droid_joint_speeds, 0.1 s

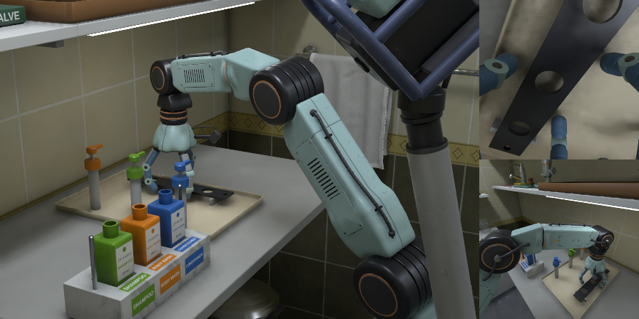R joints 47 22 70 10 79 -112, 421 -381 876, 0 -1 -100, 43 90 -1, 83, tips 0 -49 146, 43 25 147, -43 25 147. Torso joints 21. Base. Camera 207 1044 1428, 5 -95 -32, -100 -5 0

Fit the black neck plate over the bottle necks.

[0.00, 0.00, 0.00, 0.00, 0.00, 0.00, 0.47, 0.000, 0.057, 0.000, -0.051, -0.030, 0.001, 0.054, -0.030, -0.001, 0.000, 0.000, 0.000, 0.00]
